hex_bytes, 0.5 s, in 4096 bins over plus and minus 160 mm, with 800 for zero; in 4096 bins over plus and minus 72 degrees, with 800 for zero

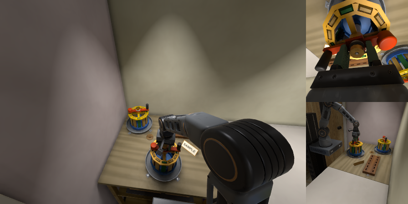R 69 572 365, 0 100 0, -98 0 20, 42. Base. Camera 769, 0 59 81, 100 0 0

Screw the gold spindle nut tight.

8018087F580A8041608D7800800800
